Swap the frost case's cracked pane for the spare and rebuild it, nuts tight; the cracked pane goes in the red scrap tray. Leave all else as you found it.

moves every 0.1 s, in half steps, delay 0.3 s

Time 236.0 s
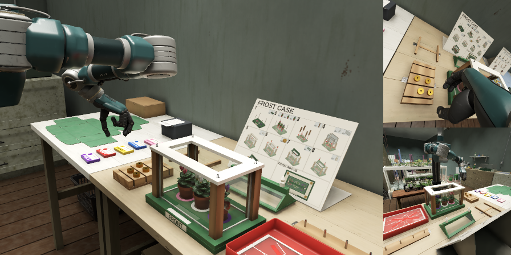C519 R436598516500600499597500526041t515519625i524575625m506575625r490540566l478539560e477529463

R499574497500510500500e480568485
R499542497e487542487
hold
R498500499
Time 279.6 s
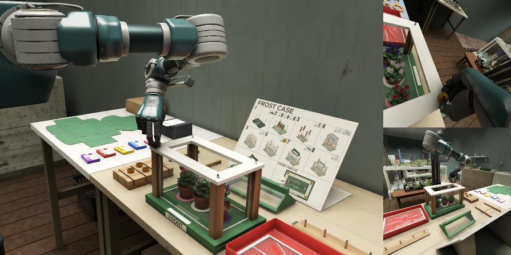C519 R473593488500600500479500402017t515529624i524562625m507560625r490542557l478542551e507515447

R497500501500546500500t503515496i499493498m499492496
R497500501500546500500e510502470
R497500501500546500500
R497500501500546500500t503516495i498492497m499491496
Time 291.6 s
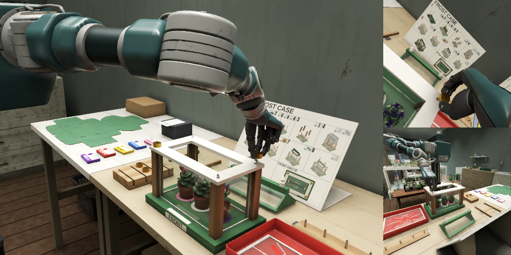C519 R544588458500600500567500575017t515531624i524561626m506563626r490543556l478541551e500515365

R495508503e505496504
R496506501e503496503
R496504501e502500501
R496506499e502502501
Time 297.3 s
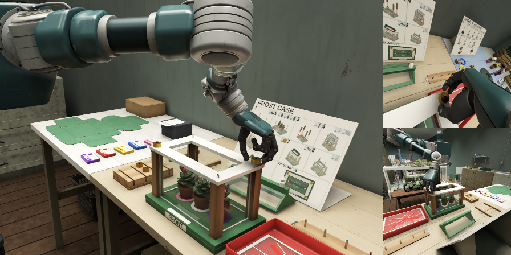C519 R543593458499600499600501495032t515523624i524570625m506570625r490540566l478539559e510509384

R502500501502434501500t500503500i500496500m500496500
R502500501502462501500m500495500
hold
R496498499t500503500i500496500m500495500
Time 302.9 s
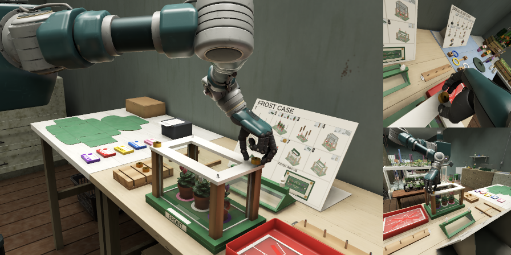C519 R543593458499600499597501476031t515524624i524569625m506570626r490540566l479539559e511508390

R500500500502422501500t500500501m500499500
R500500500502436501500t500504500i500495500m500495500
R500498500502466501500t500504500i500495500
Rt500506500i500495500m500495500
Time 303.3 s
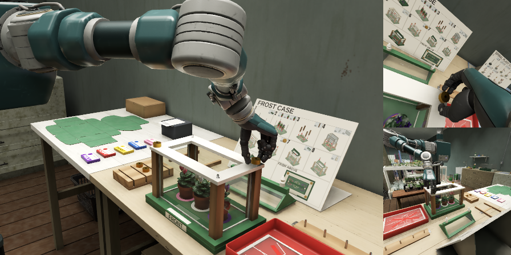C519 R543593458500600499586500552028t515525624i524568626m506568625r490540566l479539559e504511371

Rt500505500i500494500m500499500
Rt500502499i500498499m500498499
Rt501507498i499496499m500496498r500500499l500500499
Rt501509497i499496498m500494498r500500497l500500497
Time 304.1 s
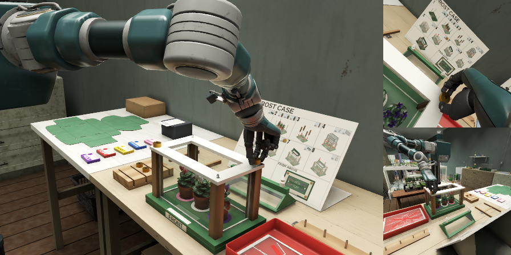C519 R543593458499600500567500574019t515530624i524563625m506564625r490540564l479539557e502510368

Rr500500497l501501498
Rr500500497l500500498
hold
Rt501510497i499495498m500494498r500501498l500500498
R494498500498526499500t501508498m500495498e502514501
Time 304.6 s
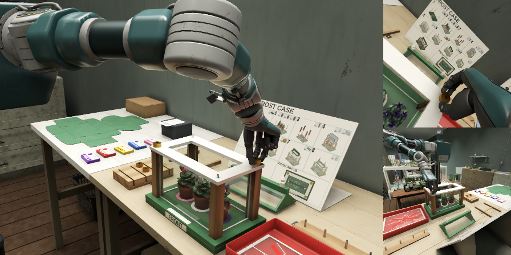C519 R543593458499600500567500574019t515530624i524563626m506564625r490540561l479540555e502510368

R496498501500560500500r499501498l500501498
R496496501501582498500t501508498m500494498r499501499
R496496501501598498500t502509498
R496498501500608500500t501510497i499493498m500493497r500502499l500501499
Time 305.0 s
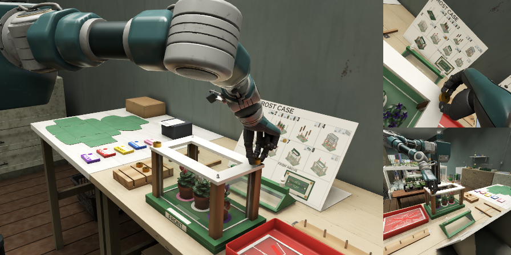C519 R543593458499600500573501569018t515530624i524563625m506564625r491541558l479540552e502512368

R496498501500614500500t501511497
R496496501500616500500i498493498
R494496500500614500500
R494496500499614502500
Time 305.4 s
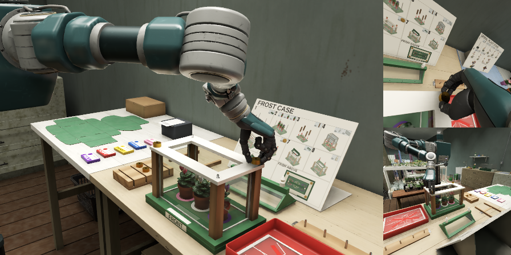C519 R543593458499600500600501506018t515530624i524563625m506564625r490542557l478541551e508514379

R494496500499614502500
R492498499499614502500e508508578
R490498499499614502500e504482575
R490498499499614502500e502476568
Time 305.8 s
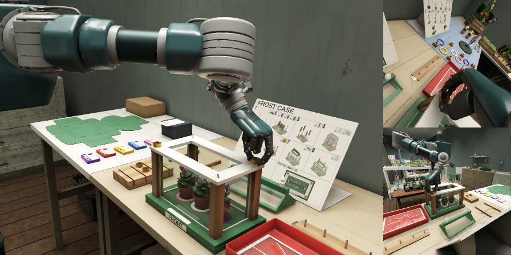C519 R543593458500600501569501428018t515531624i524563625m507564625r490543556l478542550e513517399

R492498499500614500500e499496548
R492496499502614501500m500496499e499516527
R492498499501614503500e498524512
R492498499502614501500
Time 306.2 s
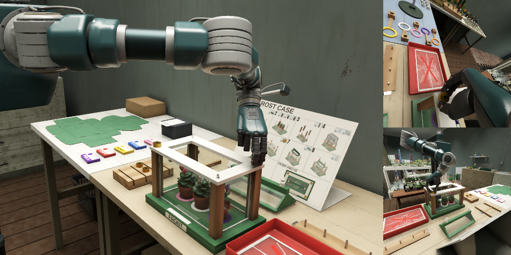C519 R543593458500600500491500400018t517530624i524563625m507562624r490543556l478542550e514515414

R494498500502614501500
R494500498502616501500m499499500
R494500498502616501500
R492500497503614499500t501514496i500496499
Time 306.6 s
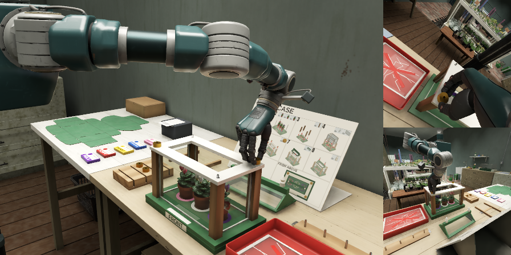C519 R543593458500600500419500442018t516528625i523562625m507560624r490543556l478542550e514519416

R494498498503614499500m500499500
R494498498502608501500t503511498i500498500
R494498500502566501500t502504500i499499500m500499500
R492498499502514501500t502499501i499500500m500500499
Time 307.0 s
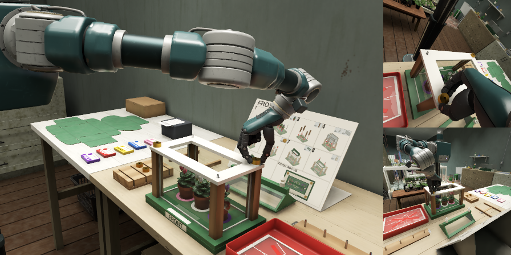C519 R543593458500600500403500524018t513527624i523561625m506561624r490543556l478542550e513521401

R494498500501454498500t502499500i500501500
R496498501501408498500t502499500i500503500m500502500
R497498501501390498500t502499499i500504500m500502500
R497498501500386500500t501497499i500506500m500506500r500500501l500500501
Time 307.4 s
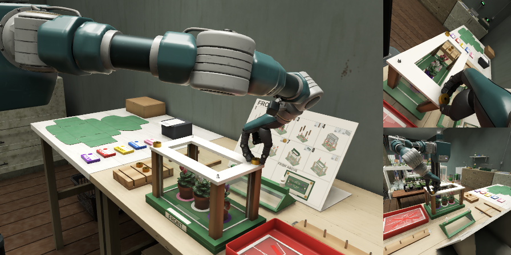C519 R543593458499600500425499566020t511526625i523561625m506561625r490543556l478542550e511521388

R497498501500384500500t501498499i500506500m500506500r500499502l500498503
R496498501499384497500t501499499r500498506l501497504e504488571
R496498499499384497500t501501500m500503501r500499504l500499504
R499498497498384499500l501499503
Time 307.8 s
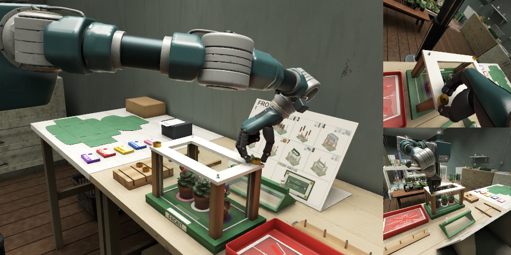C519 R543593458500600501400500497027t514523625i523565625m506564624r490543556l478542551e514522406

R499498497498386499500i501501500r500500502
R498498499501386498500l500500502
R497498501501386498500t500501500r500500502l500500502e501470479
R497498501498386499500r500500502
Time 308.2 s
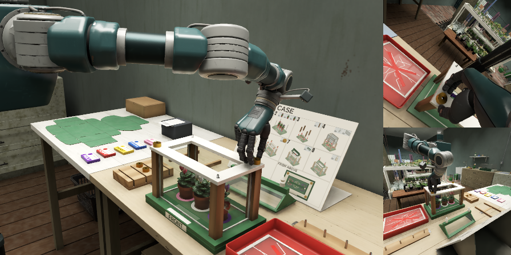C519 R542593458500600500437500422032t514523624i523569625m506569625r490541561l478540555e514519416

R497498501498386499500r500500502l501500502
R498500499498388499500r500500502
R498500499498388499500l500500502e493476432
R498498499500388500500r500499501l500500501
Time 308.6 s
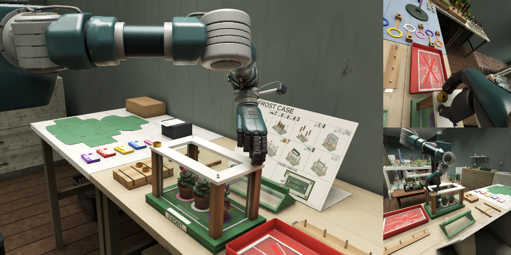C519 R543593458500600500519500402031t515523624i524570625m506570625r490541563l478539557e514512411

R496498501500386500500r500499501e480500401
R496500499501386498500
R498500499501388498500e465522391
R498500499500390500500t500502500i500498500m501498500
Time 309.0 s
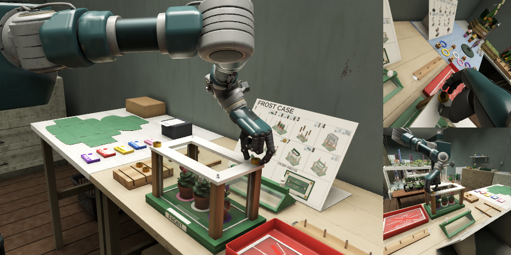C519 R543593458499600500587500450031t515524624i524570625m506570625r490541565l478539559e513508397

R500500500500404500500t501503500i499499500
R500498500501418498500t501507499i499497500m500496499r500500498l500500498
R500500500500428500500t501507498i499497499r500500497l501500497
R500500500500456500500t501509498i500496499m500496498
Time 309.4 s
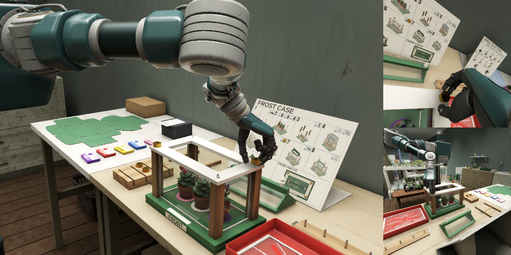C519 R542593458499600499595501532031t515524624i524570625m506569625r490540566l479539559e506511375

Ri500497499r500500497l501501497
Rt500507499i500497500m500496499r500500497
Rt500507498l500500498
Rt500508498i500497500m500495499r500500497l500500498
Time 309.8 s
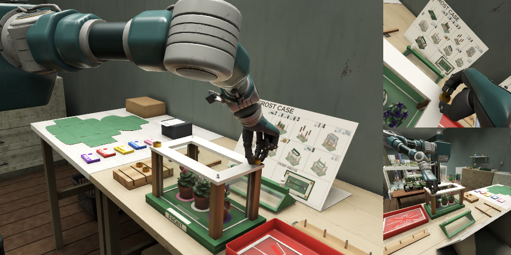C519 R543593458500600499567501574021t516530623i523566624m506566624r490540563l479539557e502511368

R498498499i500496499m500495499l500500498
R498498499500504500500t500509498r500501497l500501498
R496498501500532500500m500495499l500501498e502518501
R497498501500562500500m500495498
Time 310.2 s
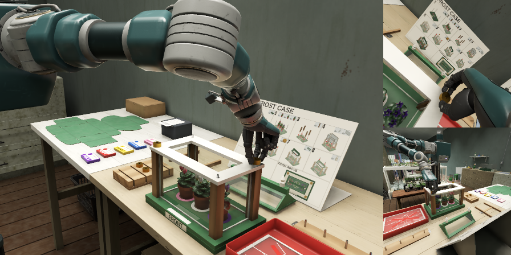C519 R542593458500600499567500575019t516531623i523564625m506565625r490540560l479540554e502511368

R497498501503582499500i499496499m499493498r499501499
R497498501501598498500t500507498i499497499m499494498r499501499l500501499
R497498501500610500500t500506499i499498500m499495499
R497498501500614500500r500501499
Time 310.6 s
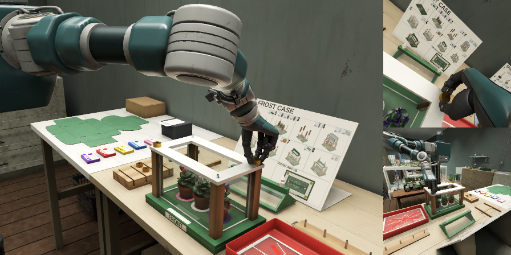C519 R542593458499600499582501557018t516532623i524564625m507566625r491541557l479541552e503513369

R498498499500614500500
R496500499500614500500t501508498i500497499m500494498r500501499
R496500499500616500500t501507498m500495498
R494500498500614500500t501506498i500498499
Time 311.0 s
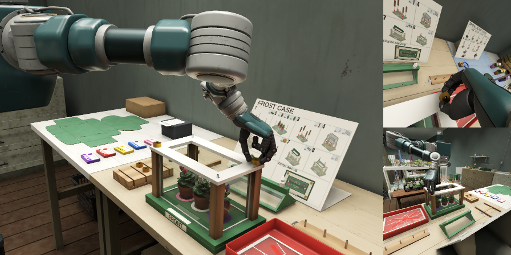C519 R543593459500600500598500482019t515531624i523564625m506565625r490542556l478542551e510515385

R494500498499614502500r500501500e507498580
R494500498499614502500t500507498i499497499e504476577
R494498498500614500500t499509498i499496499m500495498e501478566
R494498498500614500500t499510497i499495499m500494498
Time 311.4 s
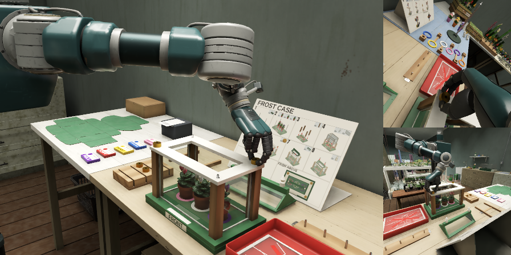C519 R543593459500600501550500414018t516532624i524564625m506565625r490543556l478542551e514519404

R495498496500614500500
R493498496502614501500
R492498497502614501500t499511497
R492500497502614501500e501516473
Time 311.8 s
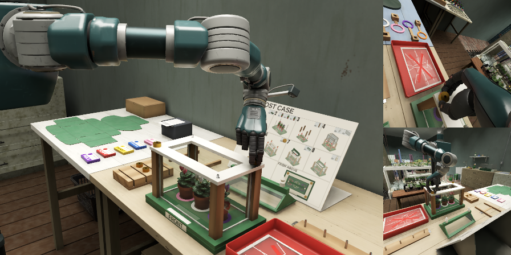C519 R544593459500600500467500406018t517531624i524564625m506565625r490543556l478542551e514516416

R492500497502612501500
R492498497502614501500
R492500497502614501500
R492500497503614499500
